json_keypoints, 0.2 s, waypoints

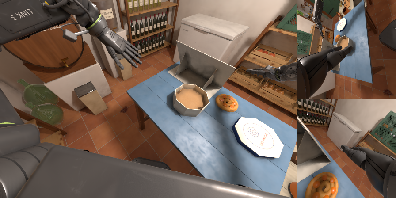R 630 -474 210, 13 16 -98, 94 -34 7, 24, tips 57 74 73, 26 106 94, 5 115 99, -18 112 91, -39 94 79. L 461 205 363, 25 23 -94, -5 97 23, 40, tips 58 -74 73, 28 -121 81, 5 -132 82, -19 -124 79, -41 -104 69. Base. Camera 126 13 599, 58 11 -81, 18 -98 0
{"right": {"points": [614.9, -493.0, 327.0, 609.5, -466.3, 208.1, 651.1, -481.4, 211.1], "thumb": [57.2, 73.7, 73.1], "index": [26.4, 106.4, 93.6], "middle": [4.9, 114.8, 98.6], "ring": [-18.1, 111.9, 91.2], "little": [-38.8, 93.6, 79.4]}, "left": {"points": [431.0, 176.9, 475.5, 459.7, 233.7, 369.4, 462.4, 175.4, 355.9], "thumb": [57.6, -73.9, 72.5], "index": [28.2, -120.5, 81.2], "middle": [5.0, -132.2, 81.7], "ring": [-19.4, -124.2, 78.6], "little": [-41.5, -103.9, 69.1]}, "base": [0.0, 0.0, 0.000]}

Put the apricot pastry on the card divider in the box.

{"right": {"points": [614.9, -493.0, 284.6, 614.5, -468.0, 166.0, 646.5, -479.6, 168.4], "thumb": [54.6, 75.8, 72.0], "index": [25.5, 98.9, 98.3], "middle": [4.9, 103.9, 104.9], "ring": [-16.5, 101.0, 97.9], "little": [-36.6, 87.0, 84.5]}, "left": {"points": [430.8, 177.0, 475.5, 459.5, 233.6, 369.4, 462.2, 175.8, 355.9], "thumb": [57.4, -74.1, 72.4], "index": [28.5, -122.5, 78.1], "middle": [5.1, -131.5, 81.5], "ring": [-19.5, -124.3, 78.9], "little": [-41.9, -103.6, 68.9]}}
